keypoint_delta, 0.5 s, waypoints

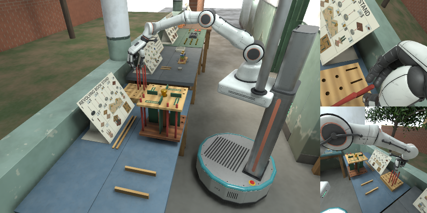R -182 571 1429, 0 100 0, -90 0 -43, 22, tips 21 45 177, 33 88 178, 9 88 178, -14 57 93, -31 55 85. Base. Camera 816, -1 55 84, 100 1 0

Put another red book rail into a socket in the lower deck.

R500498498504500502496500498t500500500m501501500r500500500l500500499 B500500500
